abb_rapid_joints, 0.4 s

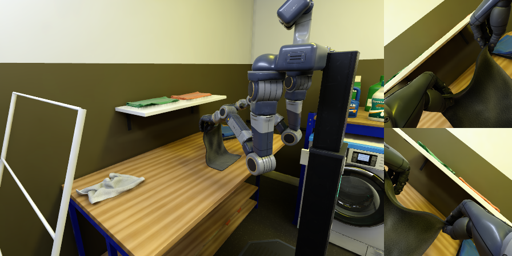R joints 38 6 -39 121 15 -63 -10, 503 -154 1033, 43 11 -90, 87 22 44, 0, tips 14 40 125, 19 53 126, 5 51 125, -13 47 121, -27 49 109. L joints -48 6 20 114 -15 -57 13, 495 24 1005, 42 -11 -90, -87 22 -43, 0, tips 15 -39 125, 21 -53 126, 4 -51 126, -13 -47 122, -27 -49 109. Torso joints 660. Base. Camera -210 951 1354, 64 -72 -28, -75 -66 -3
T_ROB_R: MoveAbsJ [38.3,5.9,-39.0,120.8,15.4,-62.9,-9.8], vmax, fine, tool0;
T_ROB_R: g_MoveTo 0.0;
T_ROB_R: Set_thumb [14.3,39.9,125.2];
T_ROB_R: Set_index [19.3,52.9,126.2];
T_ROB_R: Set_middle [4.7,50.7,125.2];
T_ROB_R: Set_ring [-12.7,46.7,121.4];
T_ROB_R: Set_little [-27.2,48.5,109.3];
T_ROB_L: MoveAbsJ [-47.5,5.9,20.2,113.7,-15.3,-57.5,12.6], vmax, fine, tool0;
T_ROB_L: g_MoveTo 0.0;
T_ROB_L: Set_thumb [15.2,-39.2,125.3];
T_ROB_L: Set_index [20.6,-53.0,126.2];
T_ROB_L: Set_middle [4.3,-51.2,126.1];
T_ROB_L: Set_ring [-12.6,-47.3,121.9];
T_ROB_L: Set_little [-27.1,-49.0,108.8];
Set_torso [659.9];
Set_base [0.0,0.0,0.0];

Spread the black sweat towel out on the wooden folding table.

T_ROB_R: MoveAbsJ [39.0,4.4,-38.5,122.1,15.9,-63.5,-11.4], vmax, fine, tool0;
T_ROB_R: Set_thumb [18.5,72.0,109.7];
T_ROB_R: Set_index [19.5,33.2,118.4];
T_ROB_R: Set_middle [5.0,42.8,121.1];
T_ROB_R: Set_ring [-12.7,46.6,121.4];
T_ROB_R: Set_little [-27.1,48.5,109.3];
T_ROB_L: MoveAbsJ [-48.4,5.0,19.4,114.6,-16.6,-58.1,14.3], vmax, fine, tool0;
T_ROB_L: g_MoveTo 0.4;
T_ROB_L: Set_thumb [18.8,-71.4,109.7];
T_ROB_L: Set_index [19.4,-34.8,118.2];
T_ROB_L: Set_middle [4.9,-41.5,120.8];
T_ROB_L: Set_ring [-12.6,-48.1,121.9];
T_ROB_L: Set_little [-27.0,-49.0,108.7];
Set_base [6.7,2.4,0.1];
